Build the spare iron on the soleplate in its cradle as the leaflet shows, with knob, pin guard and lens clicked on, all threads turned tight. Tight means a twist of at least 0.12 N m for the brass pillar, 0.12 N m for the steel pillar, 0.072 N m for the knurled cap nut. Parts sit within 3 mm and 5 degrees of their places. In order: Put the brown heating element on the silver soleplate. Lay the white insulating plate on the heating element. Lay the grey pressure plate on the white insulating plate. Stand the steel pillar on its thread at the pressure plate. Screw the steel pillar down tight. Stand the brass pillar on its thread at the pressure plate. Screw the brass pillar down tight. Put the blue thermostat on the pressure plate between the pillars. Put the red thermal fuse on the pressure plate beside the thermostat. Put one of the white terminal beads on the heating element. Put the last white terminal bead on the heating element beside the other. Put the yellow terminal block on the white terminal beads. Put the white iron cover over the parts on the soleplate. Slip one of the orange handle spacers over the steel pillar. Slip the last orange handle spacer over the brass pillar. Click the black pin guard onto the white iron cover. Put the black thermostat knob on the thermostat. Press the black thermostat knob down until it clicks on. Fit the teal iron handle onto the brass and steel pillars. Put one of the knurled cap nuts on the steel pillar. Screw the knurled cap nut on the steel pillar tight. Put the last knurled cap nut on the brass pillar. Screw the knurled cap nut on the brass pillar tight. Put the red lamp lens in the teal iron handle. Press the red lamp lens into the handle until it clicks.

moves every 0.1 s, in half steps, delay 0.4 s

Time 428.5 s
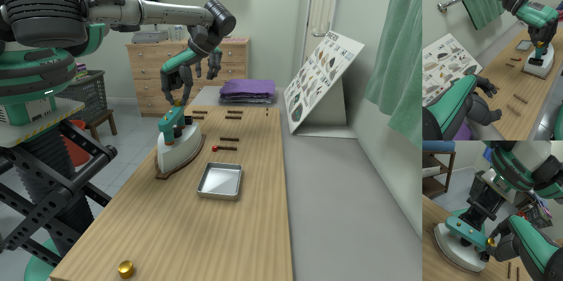C529 R475553403495600498402496520005t514533624i516561625m507544564r490542557l478541551e438498352 L492552467483597480426500568036t515479625i524427626m507428626r490460566l479461559e412508537

R498496498t501506499i501495499
Rt500499500i500501500r500499500
Rt500499500i500501500r500499500
Rt500499500i500502500
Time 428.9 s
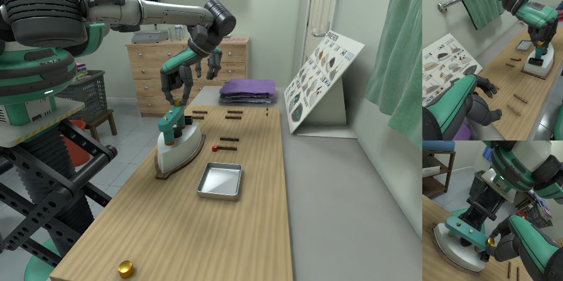C529 R475553404495600499402496521006t515533624i516561625m507545563r490542556l478542551e438498352 L492552467483597480426500568036t515479625i524427626m507428626r490460566l479461559e412508537

Rt500499500i500502500
Rt501495500i500505500m500500502r500500502l500499501
Rt501494499m500501504r500499504l501497503
Rm500500505l501498505
Rt500498500m500500506r500499506l500499503
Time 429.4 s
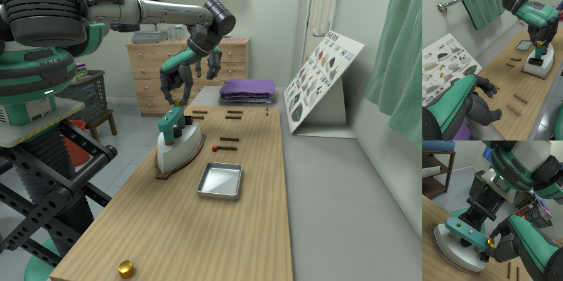C529 R475553403495600499402496521010t514530625i516564626m507545563r490542556l478542551e438498352 L492552467483597480426500568036t515479625i524427626m507428626r490460566l479461559e412508537

Rl500500502
R500500500500480500500t500501500m500498505r500500504l500500503e503512516
R500500500502454500500m500499504r500500502
R499502504502424500500r500500502e502480563
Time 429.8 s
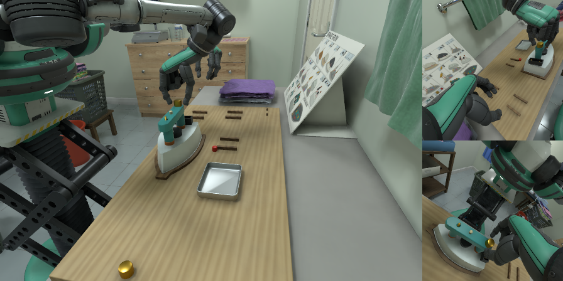C529 R475553403495600499402496521018t515524624i515568626m507545567r490541560l479540554e438498352 L492552467483597480426500568036t515479625i524427626m507428626r490460566l479461559e412508537

R499498504502402498500r500500502l500500502e492442574
R498496502500426500500
R500498498498470500500
R502500498500494500500
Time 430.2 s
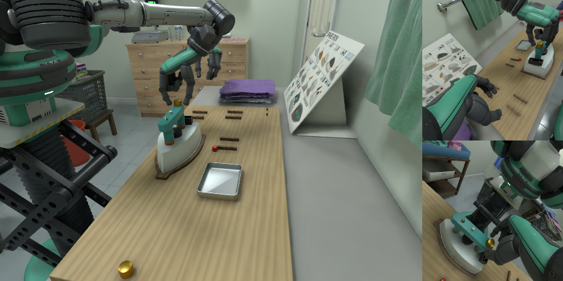C529 R475553403496600499400496498016t515525624i515569626m507544573r490540565l478540557e439500355 L492552467483597481426500568036t515479625i524427626m507428626r490460566l479461559e412508537

Rl501499501
Rt500501500i500497499
Rt500505500i500494500e497490505
hold
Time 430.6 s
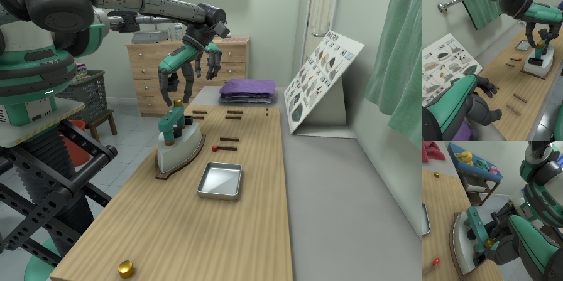C529 R475553403497600497410496457016t515525624i515569626m507544574r490540566l478540559e438493365 L492552467483597480426501568036t515479625i524427626m507428626r490460566l479461559e412508537

R500500500t500504500i500496500
Rt500504500i500496500
R500500498500506502500t500504500i500499499
R500500500498514500500t500501500
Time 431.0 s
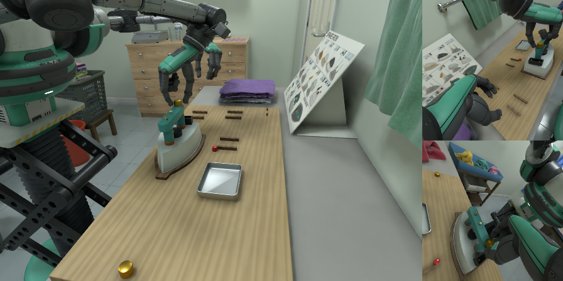C529 R475553403496600497410496457014t515526624i516566625m507544574r490540566l479539560e437492365 L492552467483597480426500568036t515479625i524427626m507428626r490460566l479461559e412508537

R500500500498522500500t501506498i501491497r500500499l500500499e504516489
R500500498500528500500t502514495i503483495m500500497r500500497l500500497
R500500498500532500500t503521493i504477492l501500497e505520476
R500500498500532500500m500500497r500500497
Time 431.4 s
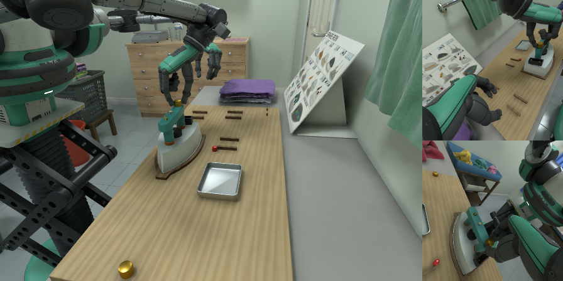C529 R475553403496600497409495460009t515530625i515563626m507544574r490540566l479539560e437492366 L492552467483597480426500568036t515479625i524427626m507428626r490460566l479461559e412508537

R500500498500532500500m500500497r500500497l501501497e504520472
R500498498500532500500m500500497
R502498498500532500500t504520493i501480492m500500497r500500497
R502498498500532500500m500500497r500500497l500500498
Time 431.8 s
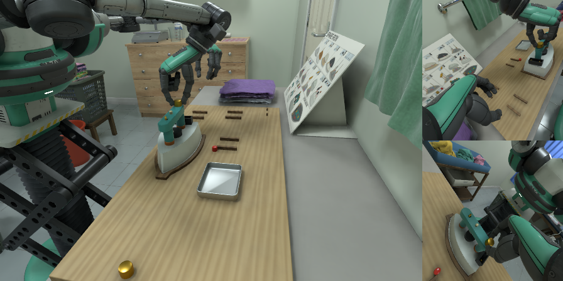C529 R475553404495600497402495480006t515532624i517561625m507544571r490540564l479539557e438495362 L492552467483597480426501568036t515479625i524427626m507428626r490460566l479461559e412508537

R500498498500532498500
R500498498500530498500m500500497r500501497l500500498
R500498500500520500500
Rm500500497l500501498
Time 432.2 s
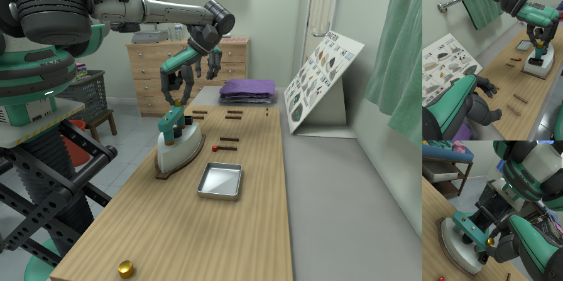C529 R475553403495600498400495503006t515532624i515561625m507544568r490540561l479540555e439498357 L492552467483597480426500568036t515479625i524427626m507428626r490460566l479461559e412508537

R500498498502502500500
Rm500501498r499501499
hold
Rl500501500
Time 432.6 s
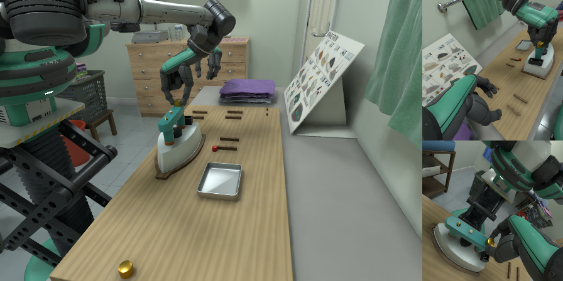C529 R475553404495600499402496521006t515532624i515561625m507544565r490541558l479540552e438497352 L492552467483597480426500568036t515479625i524427626m507428626r490460566l479461559e412508537

Rr500501499
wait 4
Rt502516495i503484495
R500496500t501506498i501494498
Rt500499500i500501500
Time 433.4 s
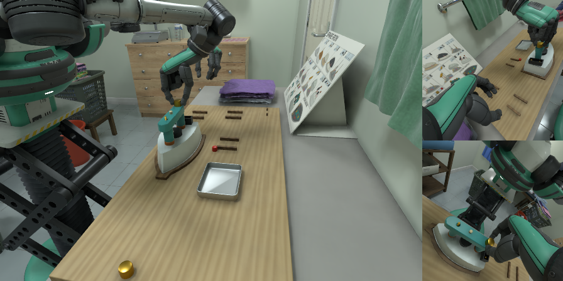C529 R475553403496600500402496521006t515532624i515561625m507545562r490542556l478542551e438497351 L492552467483597480426500568036t515479625i524427626m507428626r490460566l479461559e412508537

hold
Rt500498500i500501500
Rt500498500i500501500
Rt500495500i500505500m500500501r500500501l500500501
Rm500499505r500500503
Rm500499506r500499503l501498505
R500500500500496500500m499500506r500498507l500499503
R500500498500474500500m499500506l501498506e505512521
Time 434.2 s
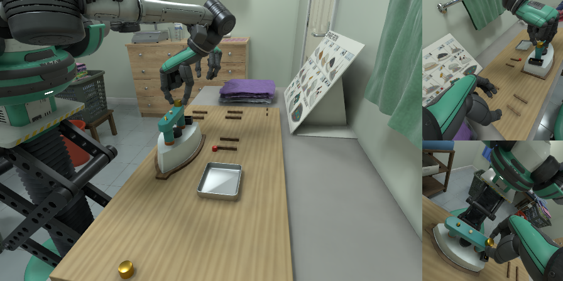C529 R475553403496600499402496521011t515529624i515564626m507545562r490542556l478542551e438497351 L492552467483597480426500568036t515479625i524427626m507428626r490460566l479461559e412508537

R498500498500446500500m499499505r500500504
R498500502500418500500m500499504r500500502l501499504e498478566
R499500504500400500500m500500502r500500502e488446574
R498498502500390498500m500500502e487442560
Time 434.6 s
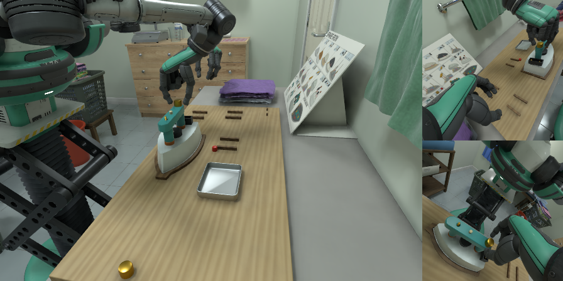C529 R475553403496600499402496520016t515525624i515569626m507544568r490541560l478540555e438497352 L492552467483597480426500568036t515479625i524427626m507428626r490460566l479461559e412508537

R498498500500390500500
R500498498498426500500m500500501e496484509
R500500498498472500500
R500500498500496500500
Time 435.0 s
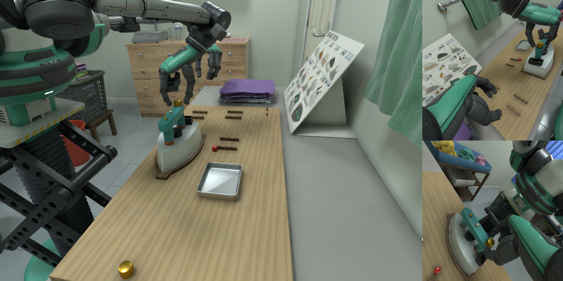C529 R475553403496600498406496466016t515525624i515569626m506543573r490540565l479539559e438493364 L492552467483597481426500568036t515479625i524427626m507428626r490460566l479461559e412508537

R500500500
Rt500502500i500497500
R500500502t500504500i500494500
hold
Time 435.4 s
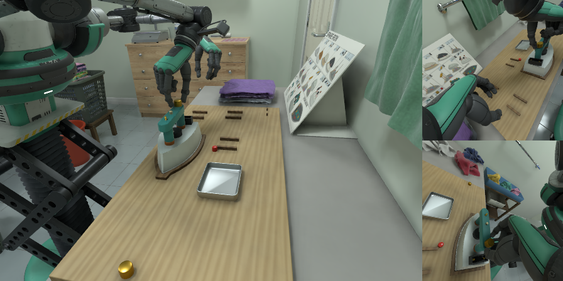C529 R475553403497600495437495422016t515525624i515569626m506543574r490540566l479539560e436488367 L492552467483597480426500568036t515479625i524427626m507428626r490460566l479461559e412508537

Rt500504500i500494499
R500498500t499504500i500494500
Ri500499500
Rt500501500
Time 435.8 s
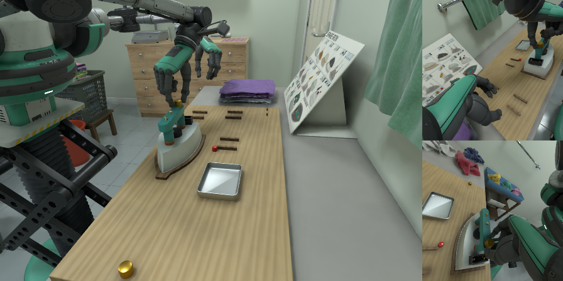C529 R475553403497600496437495422015t515526624i515568626m506543574r490540566l479539560e436488367 L492552467483597480426500568036t515479625i524427626m507428626r490460566l479461559e412508537

R500500500500508500500t501506498i502491497m500500499r500500499l500500499
R498500500500516500500t502514496i503483494m500500497r500500497l500500498
R498500500500524500500t502520493i504477491l501500497e501502504
R500498500500530500500m500500497r500500497
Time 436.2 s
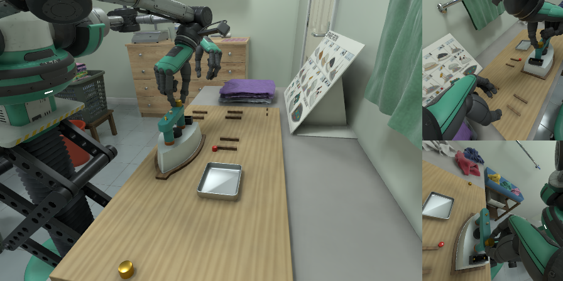C529 R475553403497600496437495423008t515530624i515563626m506543574r490540566l479539560e436488367 L492552467483597480426500568036t515479625i524427626m507428626r490460566l479461559e412508537

R500496502500534500500t502520493m500500497r500500497l501501497
R500496500500534500500m500500497
R500496500502534500500t504519494m500500497r500500497l500500498
R500496500502534498500m500500497r500500497l500500498
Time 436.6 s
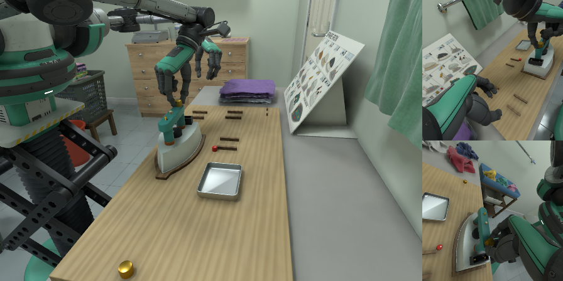C529 R475553403497600496429495430006t515531624i517561625m506543572r490540564l479539558e437489367 L492552467483597480426500568036t515479625i524427626m507428626r490460566l479461559e412508537

R500496500500534498500
R500498500500534500500t505519493m500500497r500501497l500501498e506520482
R500498500500534500500
R500496498500534500500m500500497l500501498e504520472
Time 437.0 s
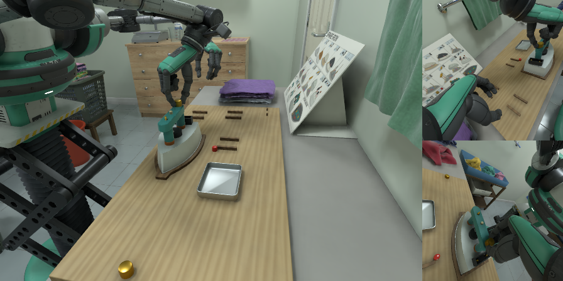C529 R475553403496600497414495450005t514532624i519561625m506544569r490540561l479540555e437491366 L492552467483597480426500568036t515479625i524427626m507428626r490460566l479461559e412508537

R500498498500534500500
R500498500500534500500t506520493m500501498r499501499l500501499e503516475
R500496500500534500500
R500496498500534500500
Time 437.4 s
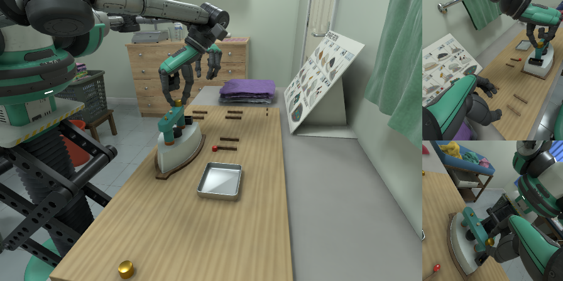C529 R475553404496600497404496473005t515532624i519561625m506544565r490541557l479540552e438494363 L492552467483597480426500568036t515479625i524427626m507428626r490460566l479461559e412508537

R500498498500534500500
R500496498502534500500
R500496498502522498500
hold
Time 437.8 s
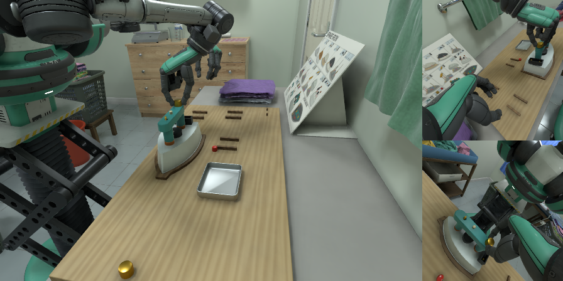C529 R475553404496600498400496499006t516532624i519560625m506544563r490542556l478541551e439498357 L492552467483597480426500568036t515479625i524427626m507428626r490460566l479461559e412508537

hold
R498496500500500500500
Rt507520493r500501499
hold
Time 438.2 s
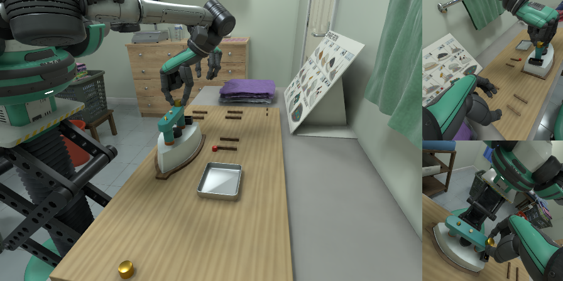C529 R475553404496600500402496521006t516532624i519560625m506545563r490542556l478541551e438498351 L492552467483597480426500568036t515479625i524427626m507428626r490460566l479461559e412508537

hold
R500496498t503512497i500488496
R500494498t499501500i500499500
Rt499499500i500501500r500499500
